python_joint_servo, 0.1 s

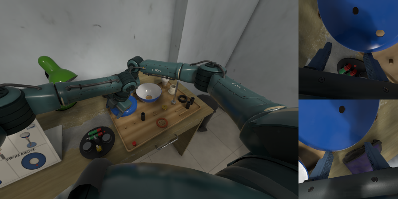R joints 76 25 -84 68 -95 60 48, 617 -74 66, 25 37 -90, 6 92 39, 64. L joints 86 -2 -102 72 71 -96 18, 503 0 64, 23 38 -90, -80 -46 -40, 64. Torso joints 321. Base. Head -22 45. Camera 105 -30 501, 66 -26 -71, -37 -93 0
right.servo_j([1.332, 0.428, -1.465, 1.184, -1.666, 1.043, 0.831])
right.gripper.move(0.064)
left.servo_j([1.493, -0.040, -1.787, 1.250, 1.233, -1.668, 0.318])
left.gripper.move(0.064)
torso.move(0.321)
base.move(0.000, 0.000, 0.000)
head.move(-0.380, 0.784)

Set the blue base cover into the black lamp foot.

right.servo_j([1.367, 0.436, -1.459, 1.262, -1.661, 1.085, 0.913])
left.servo_j([1.536, 0.017, -1.753, 1.358, 1.246, -1.707, 0.360])
